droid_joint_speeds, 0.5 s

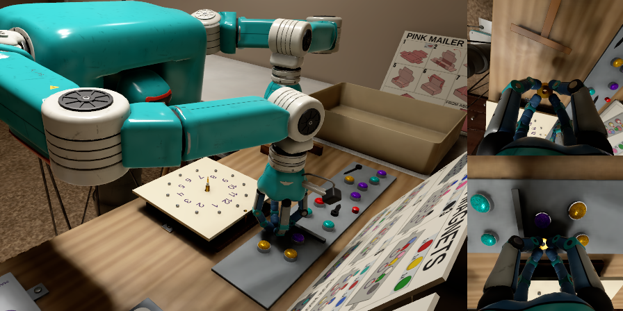R joints 88 26 -71 77 -95 90 27, 506 -39 18, -1 0 -100, -75 -66 0, 11, tips 0 -14 122, 11 0 121, 0 10 121, -14 0 122. L joints 86 53 -64 120 -85 95 146, 388 153 93, 1 1 -100, 48 88 1, 21, tips 0 17 123, 17 0 123, 0 -18 123, -17 0 123. Torso joints 310. Base. Camera 735 -515 419, -51 73 -46, 80 60 6

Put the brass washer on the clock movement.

[0.01, 0.00, 0.00, 0.00, 0.00, 0.01, 0.00, 0.86, 0.000, -0.011, 0.002, 0.013, 0.000, 0.002, 0.000, 0.014, 0.002, -0.012, 0.000, 0.003, 0.00, 0.00, 0.00, 0.00, 0.00, 0.00, 0.00, 0.95, 0.000, 0.000, 0.000, 0.000, 0.000, 0.000, 0.000, 0.000, 0.000, 0.000, 0.000, 0.000, 0.000, 0.000, 0.000, 0.000]
